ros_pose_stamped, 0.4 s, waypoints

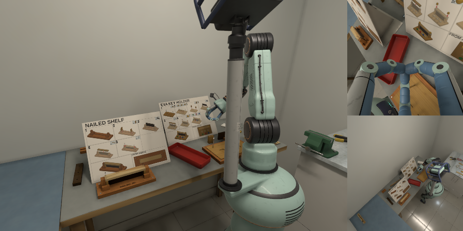R 375 5 207, 25 70 -67, 18 -71 -68, 0, tips 0 -6 133, 6 4 133, -6 3 133. Base. Camera -524 675 634, 84 -41 -35, -44 -90 0
pose: {position: {x: 0.3745, y: 0.0048, z: 0.2071}, orientation: {x: -0.913, y: -0.034, z: -0.151, w: 0.378}}
gripper: {position: 0.0000}
thumb: {thumb_x: 0.0000, thumb_y: -0.0064, thumb_z: 0.1331}
index: {index_x: 0.0055, index_y: 0.0042, index_z: 0.1328}
middle: {middle_x: -0.0065, middle_y: 0.0032, middle_z: 0.1335}
base: {forward: 0.0000, left: 0.0000, turn_left: 0.000}

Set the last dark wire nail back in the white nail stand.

pose: {position: {x: 0.4402, y: -0.1185, z: 0.1812}, orientation: {x: -0.879, y: -0.088, z: -0.356, w: 0.306}}
thumb: {thumb_x: 0.0000, thumb_y: -0.0024, thumb_z: 0.1303}
index: {index_x: 0.0005, index_y: 0.0002, index_z: 0.1290}
middle: {middle_x: -0.0005, middle_y: 0.0002, middle_z: 0.1286}
